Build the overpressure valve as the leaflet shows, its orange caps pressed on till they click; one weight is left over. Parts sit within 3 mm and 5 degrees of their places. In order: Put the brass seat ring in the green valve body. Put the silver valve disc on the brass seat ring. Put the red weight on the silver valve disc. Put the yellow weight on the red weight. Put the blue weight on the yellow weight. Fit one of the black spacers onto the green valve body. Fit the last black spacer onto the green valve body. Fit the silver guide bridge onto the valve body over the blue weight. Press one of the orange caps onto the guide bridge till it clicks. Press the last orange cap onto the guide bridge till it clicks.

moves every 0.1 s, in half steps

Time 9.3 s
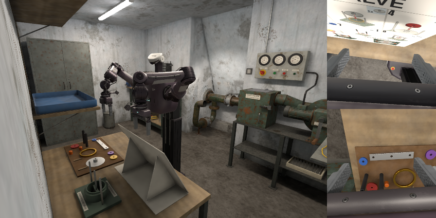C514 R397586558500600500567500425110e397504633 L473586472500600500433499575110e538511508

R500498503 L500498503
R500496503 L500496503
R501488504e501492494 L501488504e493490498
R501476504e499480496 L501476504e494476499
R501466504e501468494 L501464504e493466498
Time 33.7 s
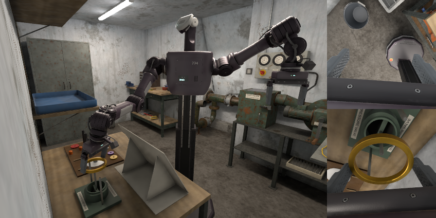C514 R426602416473596510463500407105e460551499 L625534420499600500401499512110e650459490

R495526504
R495536504
R499544502
R501554503
R502560504
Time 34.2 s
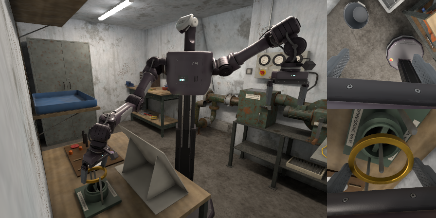C514 R425616416473596511463500407105e460550498 L625534420499600500401499512110e650459490

R502560504
R501554503
R501538503
R501520503
R502514504
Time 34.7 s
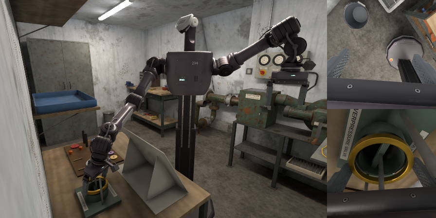C514 R425628416473596511463500407105e461547494 L625534419499600500401499512110e650459490

R501510506
R501504506500500500500
hold
hold
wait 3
R503496507
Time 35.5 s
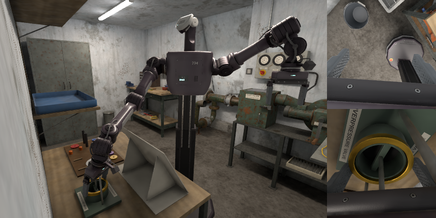C514 R425629416473596511463500407105e462547493 L625534420499600500401499512110e650459490

hold
hold
hold
R501496506500500500510
hold
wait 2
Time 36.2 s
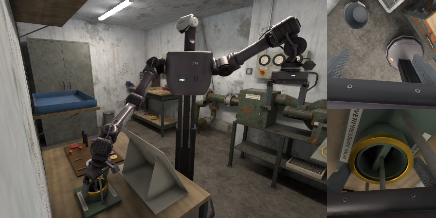C514 R425629416473596511463500407110e462547494 L625534420499600500401499512110e650459490

hold
R501498503
hold
hold
R501498506
hold
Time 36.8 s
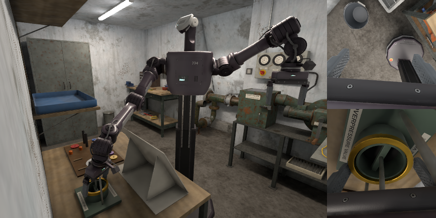C514 R425629416473596511463500407110e462547493 L625534420499600500401499512110e650459490

hold
hold
R501488506
R501474506e492496497
R501450503e490500508
R501424503500498500460
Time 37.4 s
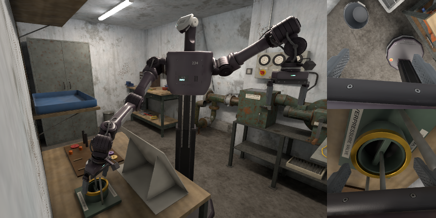C514 R425624416472596511463500407110e460548496 L625534419499600500401499512110e650459490

R508406505502490501460
R513394506502482504460
R520392510502470508500
R524398518504458512460
R523418531503454514460
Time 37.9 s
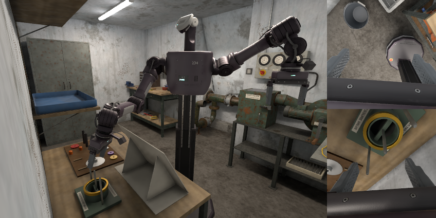C514 R429596418465594505485500401073e460555504 L625534420499600500401499512110e650459490

R516436546502456515471
R505454567502460515500
R494468584500464514500e507538578
R482482602499472513500e509538594
R473492613499480513500e508532607
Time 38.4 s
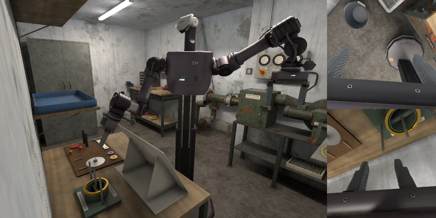C514 R430584437453587490520499402044e462565525 L625534420499600500401499512110e650459490

R467500619498488511500
R462506618499492509500
R459512616500498507500
R457516615500502504500
R454520613500504504500
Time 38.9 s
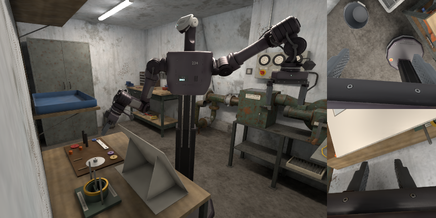C514 R419586469447583485526500404044e466568558 L625534420499600500401499512110e650459490

R453524610501508503500
R451532606500512500500
R450542601500516500500
R452548583502520497500
R457556560503522492500e491486518
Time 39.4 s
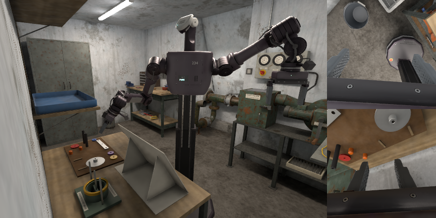C514 R407594495444583491516500401044e468560581 L625534420499600500401499512110e650459489

R465564532500526488500e489502488
R471570508500530486500e490518460
R480582480499532480500e489532429
R488588456498534477500
R493582444498532477500
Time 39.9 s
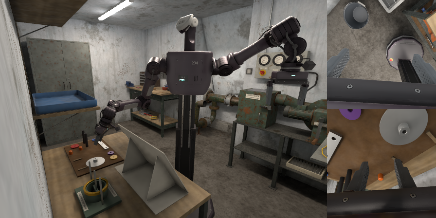C514 R398617496459591506485500401044e464565568 L625534420500600500401500512110e649459489

R498570440496528481500
R502552452495520485500
R503534469496512491500
R502516485
hold
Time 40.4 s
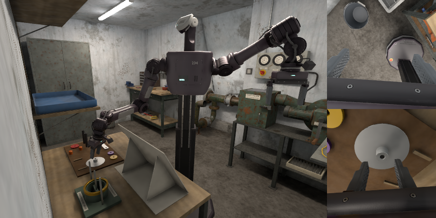C514 R398631484472596510469501405044e461567552 L625534420500600500401500512110e650459490

hold
hold
hold
hold
R500500500
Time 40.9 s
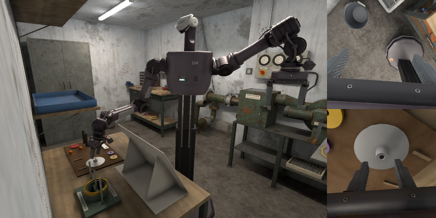C514 R398631484472596509469500405044e461567552 L625534420500600500401499512110e650459490

R500500500
R500498500
R500498500
hold
hold
R498514503
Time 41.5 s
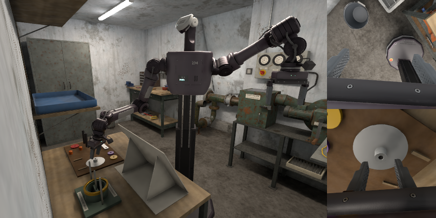C514 R398631483472596509469500405044e461567552 L625534420500600500401499512110e650459490

R498530503500502500500
R498532503
R499524502500500500460
R502514501498500499460
R502506501498500499460
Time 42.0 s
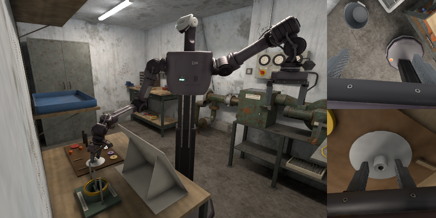C514 R398638483473596509468500405039e459566552 L625534420500600500401500512110e650459490

hold
R501498503500500500468
R501498503
hold
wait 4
R501480503
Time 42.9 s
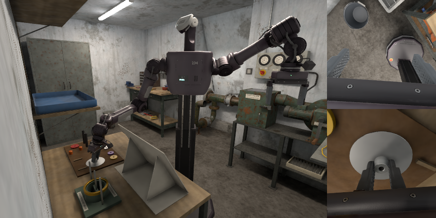C514 R398638484473596509468500405023e459566552 L625534420500600500401500512110e650459490

R501464503
R501460510501498503500
R500458519501496506500
R500452538504492509500
R499442557503488514500
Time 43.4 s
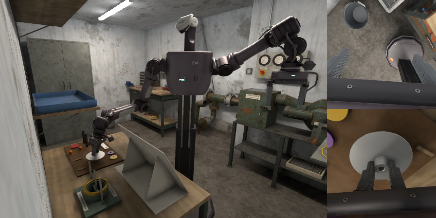C514 R397627488468594509472500404023e462567557 L625534419500600500401500512110e650459490

R502426568504482519500
R508414565505476522500
R516416541505472522500
R523422512504472519500
R532428480502472515500
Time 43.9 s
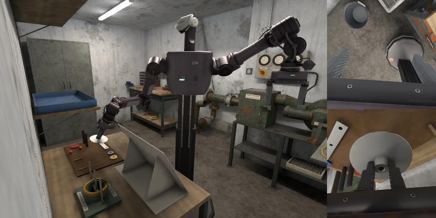C514 R401606500449586503494500400023e466561578 L625534420499600500401499512110e650459489

R540430452499470513500
R546434428498470511500e484510469
R550438411500472507500
R552446400500474504500
R552456396499478502500
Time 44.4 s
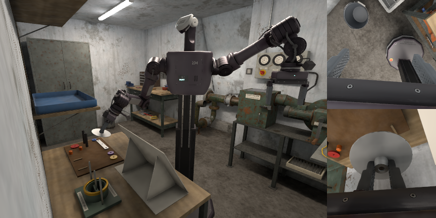C514 R414588479443581488522500402023e463564568 L625534420500600500401500512110e650459489

R552462393500484500500
R549470389499488497500
R546478387500494496500
R545488389500502493500
R542502389500512488500
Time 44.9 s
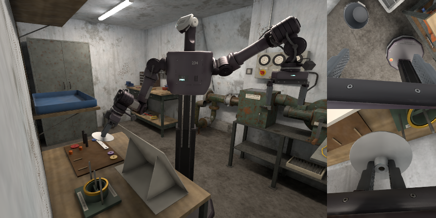C514 R427582448447583484529500404023e460567538 L625534420500600500401500512110e650459490

R536518392502526485500
R525536405503542481500
R517552421500552474500
R510564440496558473500
R503566459495560478500
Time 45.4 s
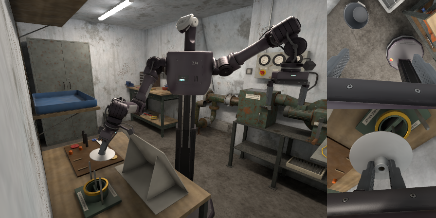C514 R433593423462592505489500401023e462558509 L625535419499600500401499512110e650459490

R498558477495548482500
R499544490494532487500
R501524498495516492500
hold
R498500503500502500500
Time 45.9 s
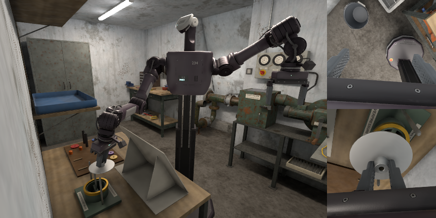C514 R433603419474596510463500407023e463555502 L625534420499600500401499512110e650459490

hold
R499498502
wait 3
R500498504
R500498504
hold
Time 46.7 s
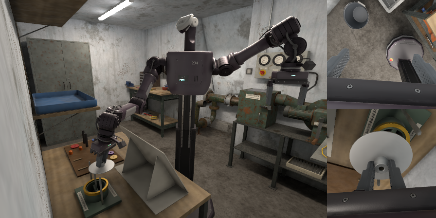C514 R433603419474596511463500407023e463555502 L625534420499600500401499512110e650459490

hold
R487498499
R475498494
R473500490
R477500492
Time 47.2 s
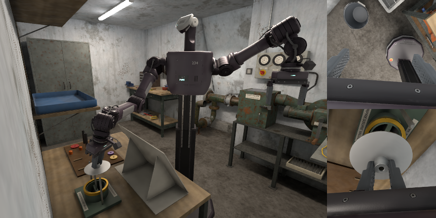C514 R428603417474596511463501407023e462552500 L625534420499600500401499512110e650459490

R482498495
R488498497
R493498500
R496500502
R499506502
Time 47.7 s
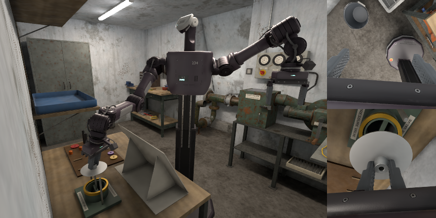C514 R426604416474596511463500407023e460550498 L625534420499600500401499512110e650459490

R499512502
R501514503
R501518503
R501534503
R501548503
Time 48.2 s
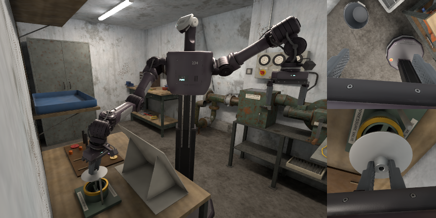C514 R426612416474596511463501407022e460550498 L625534420499600500401499512110e650459490

R501554503
R501556503e500482481
R500548504e499482483
R500534504e502482482
R500516504
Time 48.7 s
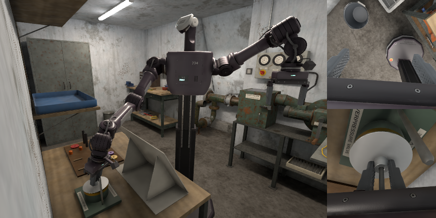C514 R426625416473596511463501407022e461547495 L625534419499600500401499512110e650459490

hold
hold
hold
R500498504498500499514
hold
R500498504500500500500
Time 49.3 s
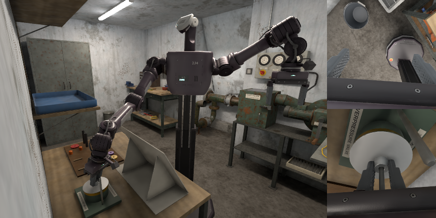C514 R426625415474596510463500407023e461548495 L625534420499600500401499512110e650459490

hold
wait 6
R502498504
hold
hold
hold
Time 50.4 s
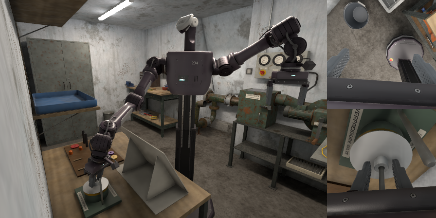C514 R426625415474596511463500407036e461547495 L625534420499600500401499512110e650459490

R501484506
R501466506
R498442506501496503500
R496420507501490506536
R490400512503476514500
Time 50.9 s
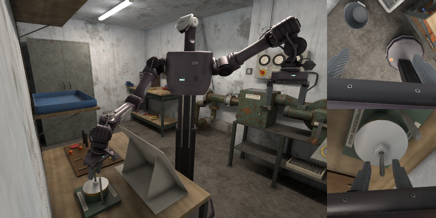C514 R425613416471595510466499406036e460551499 L625534420499600500401499512110e650459490

R482388517507460523500
R476382527506448535500
R476384537504438543500
R482398550500440540500
R489412562496448536500
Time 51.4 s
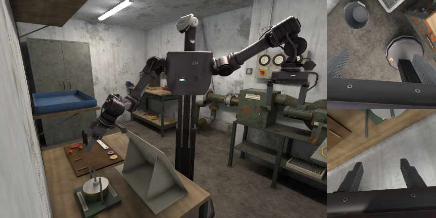C514 R420582424442581490515499401072e449556517 L625534420499600500401499512110e650459490

R500434578494462527500e471512593
R511458595496480517500e496520592
R518486613501498503500e523532593
R516508627504508493500e547536597
R508526633506512487500e562534599
